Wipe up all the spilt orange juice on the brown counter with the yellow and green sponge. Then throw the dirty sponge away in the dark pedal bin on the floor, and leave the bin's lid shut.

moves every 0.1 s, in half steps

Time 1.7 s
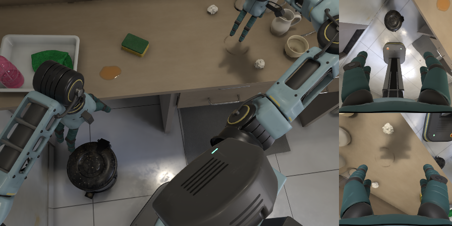C568 R581702413500600500439500420112t519434631i519566631m481566631r481434631e603629342 L457677309500600500560500580112t519566631i519434631m481434631r481566631e431634237

R501498496t500501500i500499500m500499500r500501500 L501500496
R489506499502498506500t500505500i500495500m500495500r500505500
R473518501501496512500
R448534505502494524500t500504500i500496500m500496500r500504500
R422550510501492535500t500504500i500496500m500496500r500504500 L499498498
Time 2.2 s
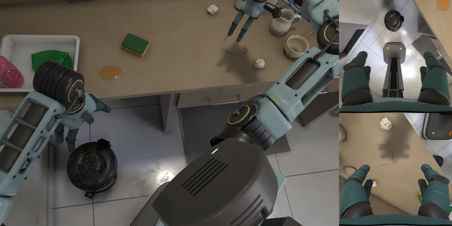C568 R577705413495600500441497419106t519439631i519561631m481561631r481439631e604631343 L457677308500600500560500580112t519566631i519434631m481434631r481566631e431634237

R400562514500490541500t500501500i500499500m500499500r500501500
R388568515501490543500t500509502i500486503m500486503r500514503
R380566517500490541500t500501500i500498500m500498500r500502500
R374564516501490537500t500513501i500480502m500480502r500520502
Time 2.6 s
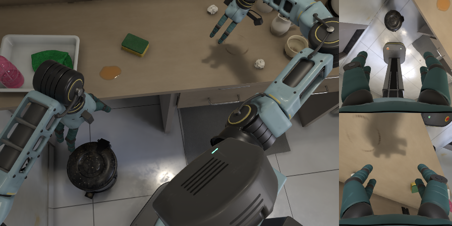C568 R561715416473596499447485416092t519445632i519553633m481553633r481447633e603640348 L457677309500600500560500580112t519566631i519434631m481434631r481566631e431634237

R370558517500490531500t500497499i500504499m500504499r500496499
R366554518498490525500t500510500i500485500m500485500r500515500
R364548517499490519500t500494499i500510498m500510498r500491498
R361542515500492515500t500495499i500508498m500508498r500492498
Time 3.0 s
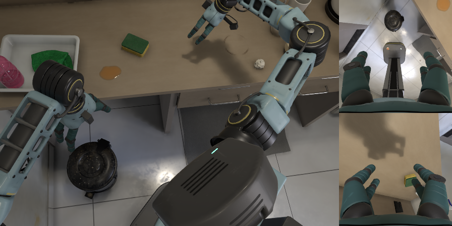C568 R540724419460591496455476414079t519451632i519546633m481546633r481454633e598654356 L457677309500600500560500580112t519566631i519434631m481434631r481566631e431634237

R360534512502492508500
R358526510504494501500
R355520507507496494500
R352512503509496487500
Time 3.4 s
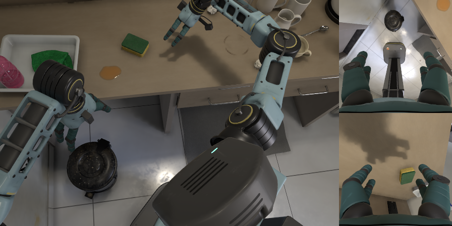C568 R521729421458590494459475412096t519443631i519556632m481556632r481444632e586670362 L457677309500600500560500580112t519566631i519434631m481434631r481566631e431634237

R349504500513498480500
R348498496516498473500
R360494493519500470500
R378490490520500472500
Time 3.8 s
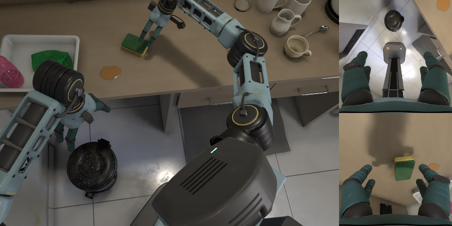C568 R495731422469595499459486410097t519443631i519556631m481556631r481444631e565678366 L457677309500600500560500580112t519566631i519434631m481434631r481566631e431634237

R404488490519500477500
R432488491516500483500
R459490492512502489500
R478494495
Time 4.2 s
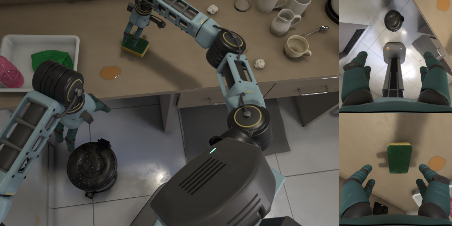C568 R483730421479598507458497409097t519443631i519556631m481556631r481444631e552678366 L457677309500600500560500580112t519566631i519434631m481434631r481566631e431633237

hold
hold
hold
hold
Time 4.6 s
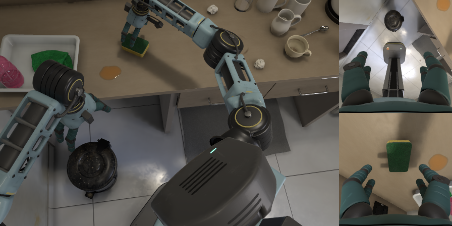C568 R481729421481598509457500410097t519443631i519556631m481556631r481444631e551677366 L457677309500600500560500580112t519566631i519434631m481434631r481566631e431634237

hold
R501496496
R502494493
hold
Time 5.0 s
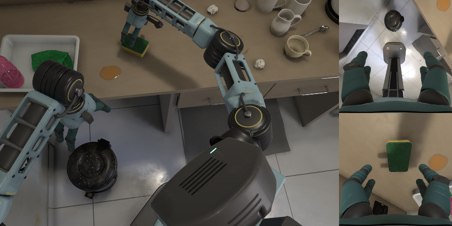C568 R481729421481598509457500410097t519443631i519556631m481556631r481444631e551677366 L457677309500600500560500580112t519566631i519434631m481434631r481566631e431634237

hold
hold
hold
R502516493t500504500i500496500m500496500r500504500
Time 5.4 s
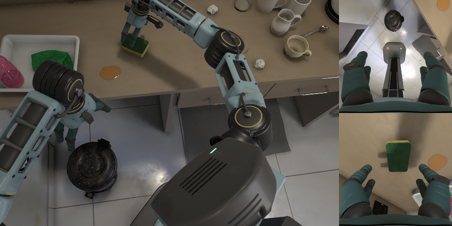C568 R482729421481598509457500410097t519443631i519556631m481556631r481444631e551677366 L457677309500600500560500580112t519566631i519434631m481434631r481566631e431634237

R504536491
R505558486t500504500i500496500m500496500r500504500
R504570484t500504500i500496500m500496500r500504500
R504570484t500504500i500496500m500496500r500504500
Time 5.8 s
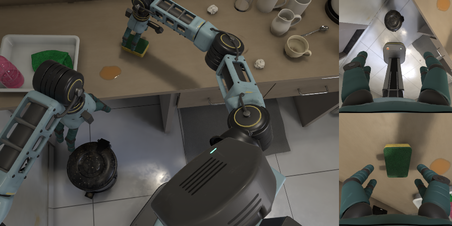C568 R482736420481598509457500410088t519448631i519552631m481552631r481448631e552680366 L457677309500600500560500580112t519566631i519434631m481434631r481566631e431634237

R504562484t500504500i500496500m500496500r500504500
R505548488t500504500i500494500m500494500r500506500
R504536491t500515500i500478500m500477500r500523500
R502522493t500505500i500492500m500492500r500508500
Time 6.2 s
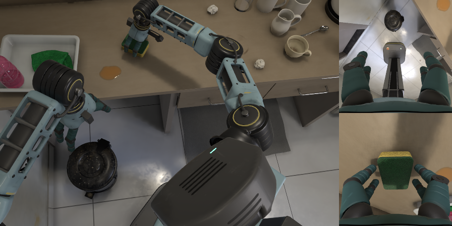C568 R482745418481598509457500410072t519455631i519544632m481544632r481456632e552683365 L457677309500600500560500580112t519566631i519434631m481434631r481566631e431634237

Rt500497499i500504499m500504499r500496499
R501504496499500498500t500492500i500511499m500512499r500489499
R501500496r500491499
Rt500498500i500504500m500504500r500496500
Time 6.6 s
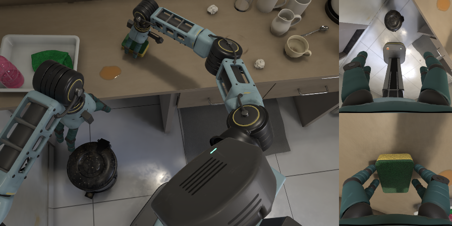C568 R483747418481598509457500410078t519452631i519547631m481547631r481453631e552684364 L457677309500600500560500580112t519566631i519434631m481434631r481566631e431634237

Ri500501500r500499500
hold
Rt500511500i500488500m500488500r500512500
Rt500512500
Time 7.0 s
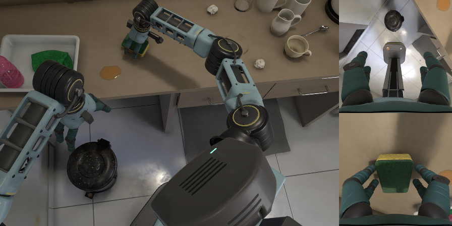C568 R483747418482598509457500410076t519454631i519546631m481546631r481454631e552684364 L457677309500600500560500580112t519566631i519434631m481434631r481566631e431634237

Rt500512500i500488500m500488500r500512500
Rt500511500i500488500m500488500r500512500
Rt500503500i500495500m500496500r500504500
Rt500504499i500493499m500493499r500507499
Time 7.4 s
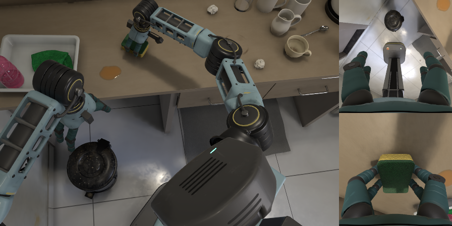C568 R483747418482598509457500410054t519466631i519536631m481536631r481465631e552684364 L457677309500600500560500580112t519566631i519434631m481434631r481566631e431634237

R498486492500498500500t500504499i500492499m500493499r500507499
R490466486500494500500
R476444471501490502500
R460426450501484502500t500504499m500494499r500506499
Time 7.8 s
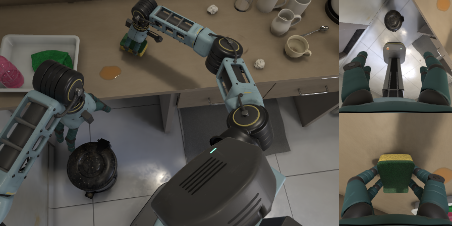C568 R482744417481598508459500409051t519466631i519534631m481534631r481466631e552683365 L457677309500600500560500580112t519566631i519434631m481434631r481566631e431634237

R442430428500478500500r500506499
R431446408500474500500t500504500i500494499m500494499e476488502
R424478398500472500500t500504500r500506499
R423512396500472500500
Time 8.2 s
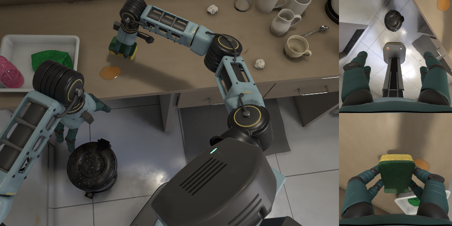C568 R471734404480598506471500404049t519468631i519533631m481533631r481467631e550681365 L457677309500600500560500580112t519566631i519434631m481434631r481566631e431634237

R434540404500476500500m500494500r500506500
R449554422500480500500t500504500i500494500
R465558443501484502500r500506500
R477550460501488502500m500494499
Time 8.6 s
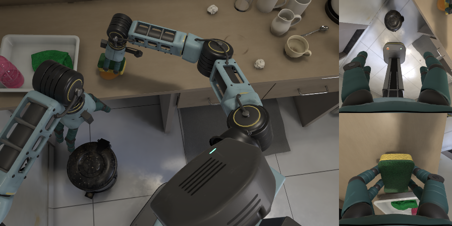C568 R462741391480598504483500401048t519468631i519533631m481533631r481468631e545684363 L457677309500600500560500580112t519566631i519434631m481434631r481566631e431634238

R487538474i500493499r500506499
R494522485500496500500t500504499
Rm500494499r500506499
R499500496
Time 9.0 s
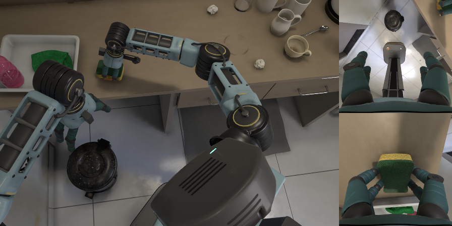C568 R460746389479598503486500401047t519469631i519532631m481532631r481468631e544686362 L457677309500600500560500580112t519566631i519434631m481434631r481566631e431634237

Rt500504500r500506499
hold
hold
R507500496m500494499
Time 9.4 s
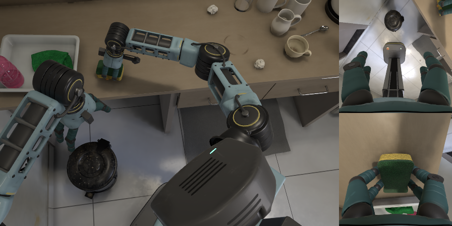C568 R460746389479598503486500401047t519469631i519532631m481532631r481469631e544686362 L457677309500600500560500580112t519566631i519434631m481434631r481566631e431634237

R517500494r500506499
R524502504i500493499
R523502525
R508502539
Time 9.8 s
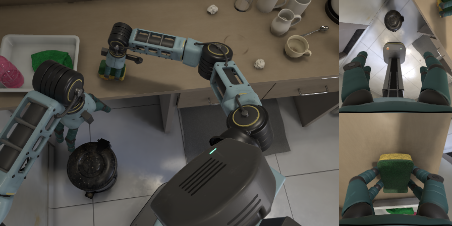C568 R463747389479598503486500401047t519469631i519532631m481532631r481469631e546686363 L457677309500600500560500580112t519566631i519434631m481434631r481566631e431634237

R490504540t500504499
R471502524
R461502500
R462500473
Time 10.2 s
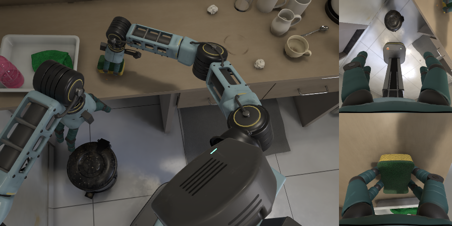C568 R461747394479598503486500401046t519470631i519532631m481532631r481469631e541686362 L457677309500600500560500580112t519566631i519434631m481434631r481566631e431634238

R470500450
R486500438
R503500433
R521500447
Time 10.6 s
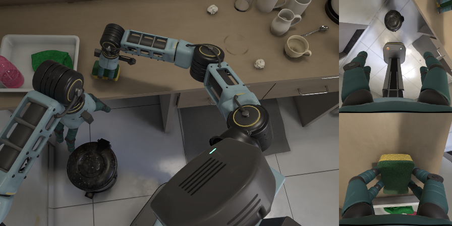C568 R456747387479598504486501401046t519469631i519531631m481531631r481469631e541687361 L457677309500600500560500580112t519566631i519434631m481434631r481566631e431634238

R535500466
R542502493
R540502520
R532502543
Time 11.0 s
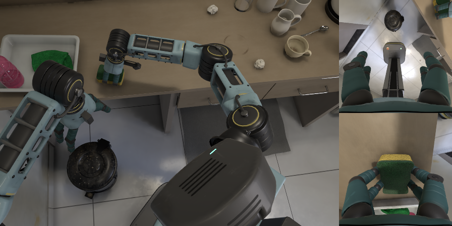C568 R461747383479598504486501401046t519470631i519531631m481531631r481469631e547687362 L457677309500600500560500580112t519566631i519434631m481434631r481566631e431634237

R518500559
R499500560
R482500550
R468500529
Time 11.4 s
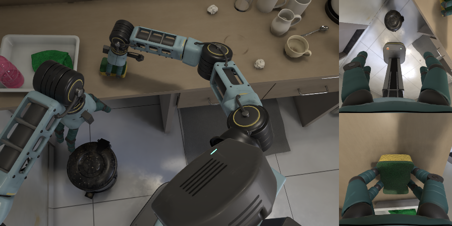C568 R463748392479598503486500401045t519470631i519531631m481532631r481469631e545686362 L457677309500600500560500580112t519566631i519434631m481434631r481566631e431634238

R461500502
R462500475
R469500452
R484500438
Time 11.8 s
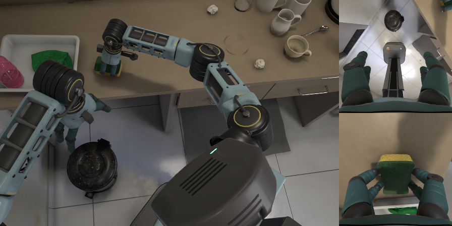C568 R458748393479598503486500401045t519470631i519531631m481531631r481469631e539686361 L457677309500600500560500580112t519566631i519434631m481434631r481566631e431634238

R501500434
R518500450
R531500475
R531502494
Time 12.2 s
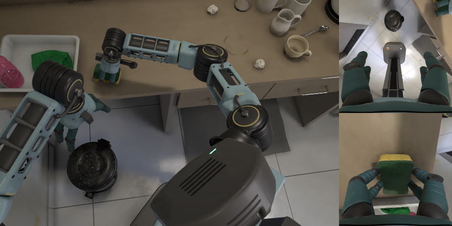C568 R458748384479598504486501401045t519470631i519531631m481531631r481469631e544687362 L457677309500600500560500580112t519566631i519434631m481434631r481566631e431634237

R523502502
hold
hold
R504500499
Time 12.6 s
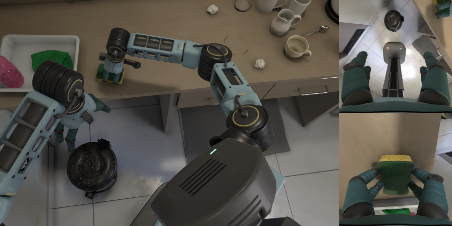C568 R461748384479598503486500401045t519470631i519531631m481531631r481469631e546687362 L457677309500600500560500580112t519566631i519434631m481434631r481566631e431634237

hold
hold
R509484494499498504500 L488518493507498494500t500488500i500512500m500512500r500488500
R516466490496496509500 L472538487512494489500
